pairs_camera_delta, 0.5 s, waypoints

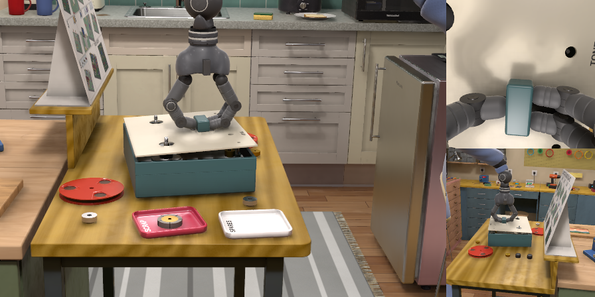R -43 -43 1564, -1 96 29, 98 -4 19, 20, tips 0 -23 159, 15 19 159, -15 19 159. Base. Camera 512, 2 -96 -29

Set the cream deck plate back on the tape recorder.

position x=+0 y=+10 z=+3 rotation rx=-0.1 ry=-0.1 rz=+0.3 grip=-15 thumb thumb_x=+0 thumb_y=+15 thumb_z=-9 index index_x=+0 index_y=-11 index_z=-5 middle middle_x=+0 middle_y=-11 middle_z=-5 | base forward=+0 left=+0 turn_left=+0.0
